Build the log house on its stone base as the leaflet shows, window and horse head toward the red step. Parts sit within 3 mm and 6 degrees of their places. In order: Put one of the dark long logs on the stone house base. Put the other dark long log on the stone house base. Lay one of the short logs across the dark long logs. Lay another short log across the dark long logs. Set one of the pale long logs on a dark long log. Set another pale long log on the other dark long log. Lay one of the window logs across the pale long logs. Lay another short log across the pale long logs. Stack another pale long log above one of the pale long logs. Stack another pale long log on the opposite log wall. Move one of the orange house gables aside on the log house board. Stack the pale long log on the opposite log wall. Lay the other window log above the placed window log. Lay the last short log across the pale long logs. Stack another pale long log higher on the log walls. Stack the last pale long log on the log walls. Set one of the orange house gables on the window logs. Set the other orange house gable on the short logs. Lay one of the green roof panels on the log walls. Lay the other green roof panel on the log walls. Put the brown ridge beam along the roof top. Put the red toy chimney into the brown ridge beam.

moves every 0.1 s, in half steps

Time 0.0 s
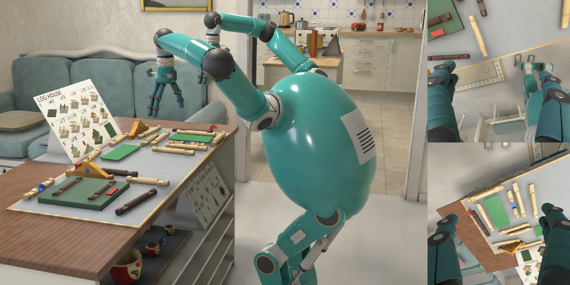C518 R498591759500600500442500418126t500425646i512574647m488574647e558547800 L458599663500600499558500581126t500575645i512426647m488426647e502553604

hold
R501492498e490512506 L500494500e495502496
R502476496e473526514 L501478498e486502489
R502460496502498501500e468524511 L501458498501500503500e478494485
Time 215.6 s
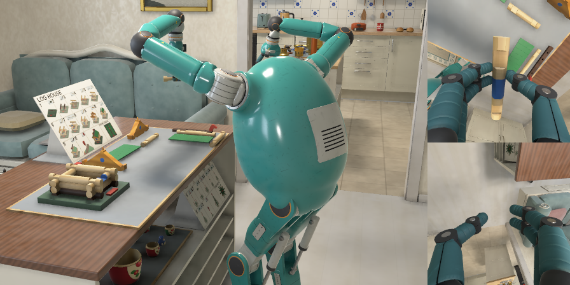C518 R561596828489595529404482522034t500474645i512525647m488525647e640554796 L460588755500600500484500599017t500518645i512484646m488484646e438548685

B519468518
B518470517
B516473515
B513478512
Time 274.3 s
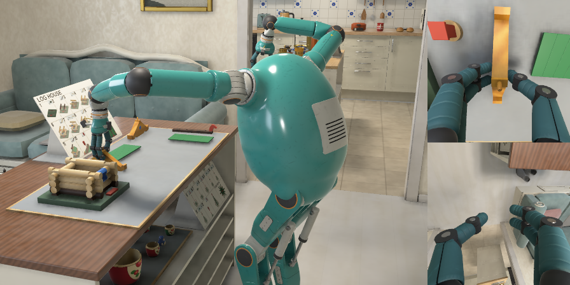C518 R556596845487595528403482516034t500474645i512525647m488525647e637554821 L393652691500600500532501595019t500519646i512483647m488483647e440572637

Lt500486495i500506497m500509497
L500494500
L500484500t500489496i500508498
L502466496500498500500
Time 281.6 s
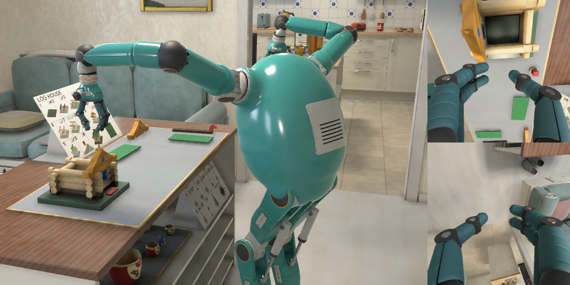C518 R574595846491595530406482529034t500474645i512525647m488525647e649554814 L398610645502600498409503542031t500524646i512477646m488476647e468549618

B503497437
B504496431
B505496427
B504496424
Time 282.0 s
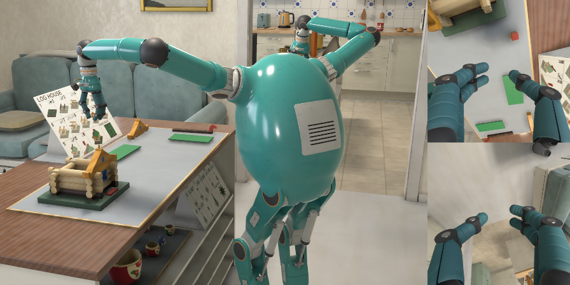C518 R604596844498595531414482548034t500474645i512525647m488525647e669554796 L389610685501600497420503560031t500524646i512477646m488476647e452549642

B504496422
B504496421
B505496422
B505496424
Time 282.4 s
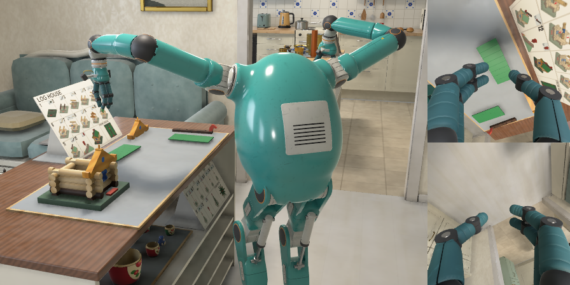C518 R635595833505595531428482567034t500474645i512525647m488525647e688554772 L389610729501600497437503577031t500524646i512477646m488476647e440549672

B504496429
B503496434
B503497441
B503497450
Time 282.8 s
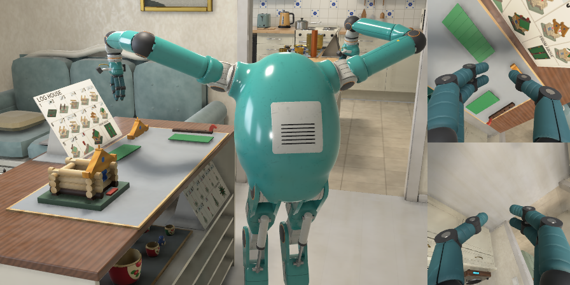C518 R659596819511595529442482579034t500474645i512525647m488525647e698554748 L397610764500600497453503588031t500524646i512477646m488476647e436549700

B503498458
B502499469
B501499479
B500499490
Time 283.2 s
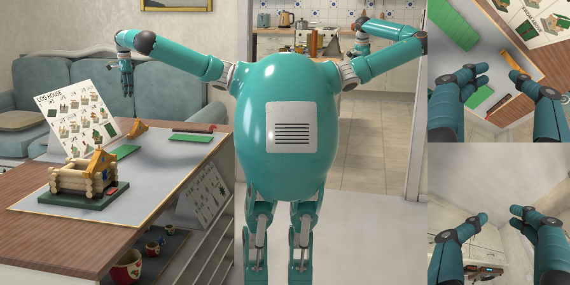C518 R668596812513595528449482584034t500474645i512525647m488525647e702554735 L402610780500600497461503592031t500524646i512477646m488476647e436549714

hold
hold
hold
hold
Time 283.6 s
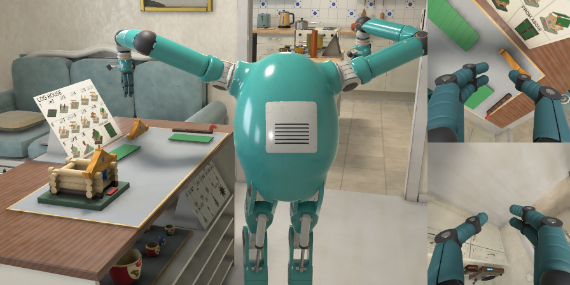C518 R668596812513595528449482584034t500474645i512525647m488525647e702554735 L402610779500600497461503592031t500524646i512477646m488476647e436549715

hold
L502502505500494500500
L505508513500486500500
L507518519500478500500
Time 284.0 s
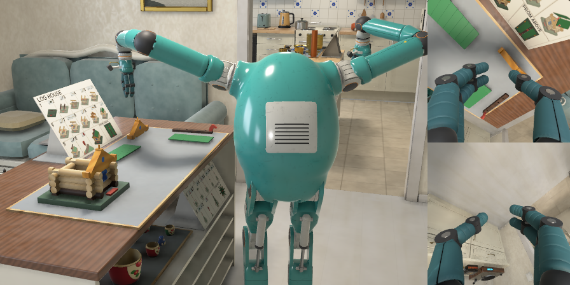C518 R668596811513595528449482584034t500474645i512525647m488525647e702554735 L403611781500600497454503589031t500524646i512477646m488476647e436549716

L508528524502472501500
L511536528502468501500
L510540529502464501500
L509542531502464501500
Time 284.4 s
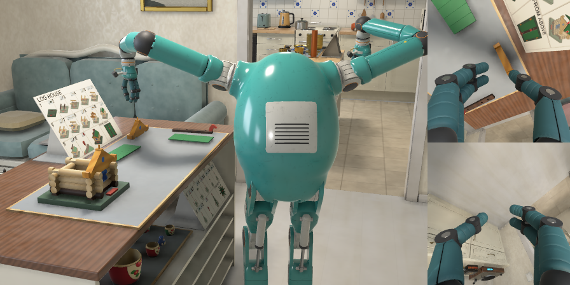C518 R668596811513595528449482584034t500474645i512525647m488525647e702554735 L405619787500600498433501575031t500524646i512477646m488476647e435550720

L511544532502464501500
L511546532501464498500
L511548532503464499500
L512550530502462501500
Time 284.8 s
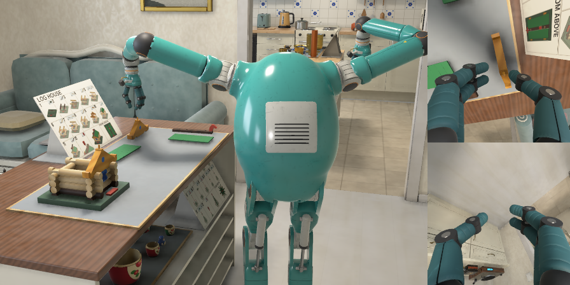C518 R668596811513595528449482584034t500474645i512525647m488525647e702554735 L407629794500600499416501554031t500524646i512477646m488476647e434552727

L510548529502464501500
L509544527502468501500
L507538523500474500500
L506530516500480500500
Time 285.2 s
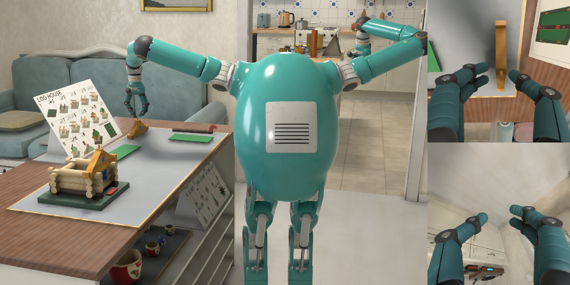C518 R668596811513595528449482584034t500474645i512525647m488525647e702554735 L409638800500600499406500534031t500524646i512477646m488476647e432555733

L504524511502486501500
L502512505
L501504503
L500500500
hold
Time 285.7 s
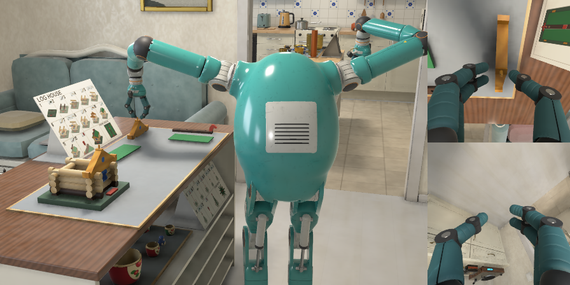C518 R668596811513595528449482584034t500474645i512525647m488525647e702554735 L410641801499600500405499530031t500524646i512477646m488476647e432556734

hold
hold
L499510502
L496520505498500499500
L496532505
